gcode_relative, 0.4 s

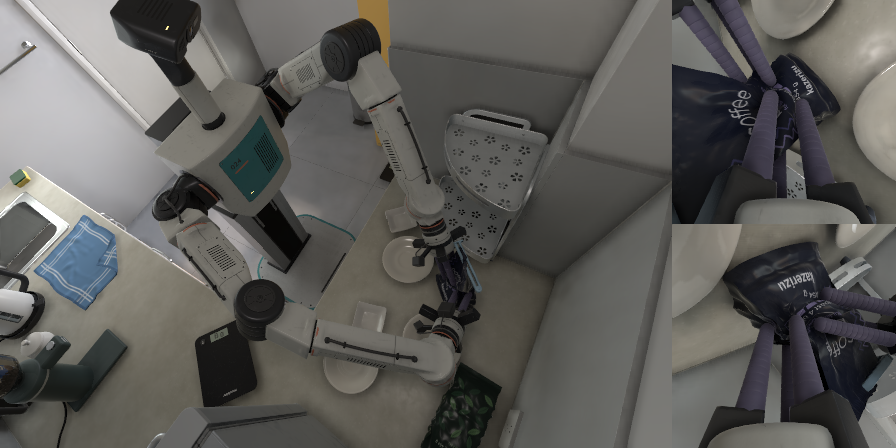R 797 -40 73, 1 83 -56, -100 2 0, 23. L 752 0 80, 53 -36 -77, -84 -13 -52, 26. Camera 784 -329 974, -40 32 -86, 84 51 -21

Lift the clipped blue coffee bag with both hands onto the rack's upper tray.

T1 G91 G1 X0.4 Y0.4 Z29.9 A0.0 B0.0 C0.0 S18.9
T2 G91 G1 X-0.5 Y-0.3 Z29.6 A0.0 B0.0 C0.0 S17.2
